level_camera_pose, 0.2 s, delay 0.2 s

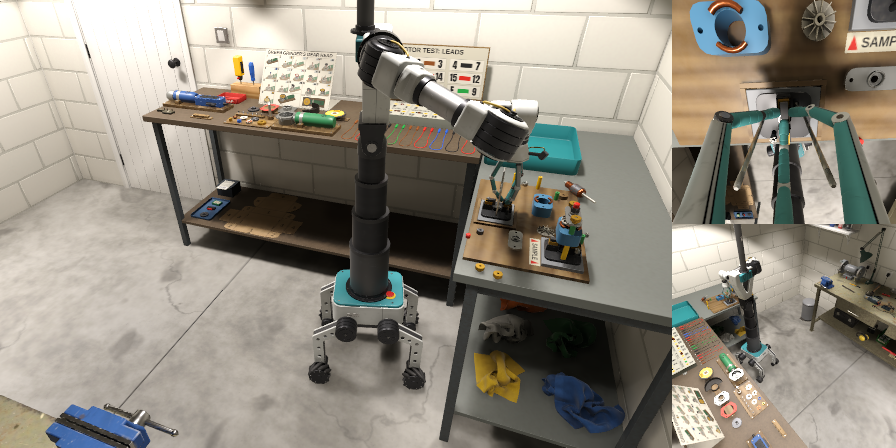R 542 742 1271, 0 100 0, -80 0 -60, 12, tips 0 -13 199, 12 7 199, -9 5 198. Base. Camera 1658, -1 54 84, 100 2 0
R636685568500600500420500440012t500500500i500500500m500500500 B500500500

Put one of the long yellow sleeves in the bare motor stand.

R635682568500600500420500440021t500496500i503502500m493504500
